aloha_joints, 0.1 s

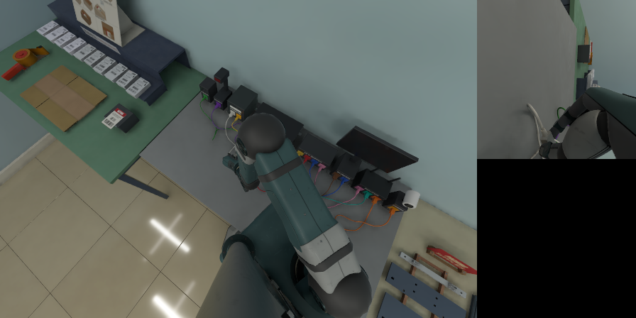R joints -77 65 121 -61 -59, 193 483 54, 61 35 -71, -50 86 0, 3, tips 17 34 124, 16 59 125, 7 45 62. Torso joints 778. Base. Head 48 69. Camera -23 215 903, 24 27 -93, 74 -67 0
[-1.344, 1.139, 2.106, -1.072, -1.027, 0.03, 0.017, 0.034, 0.124, 0.016, 0.059, 0.125, 0.007, 0.045, 0.062, 0.778, 0.000, 0.000, 0.000, 0.834, 1.200]

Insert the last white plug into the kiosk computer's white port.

[-1.316, 1.082, 2.136, -1.040, -1.024, 0.00, 0.018, 0.053, 0.118, 0.019, 0.040, 0.118, 0.007, 0.045, 0.062, 0.778, 0.000, 0.000, 0.001, 0.834, 1.200]
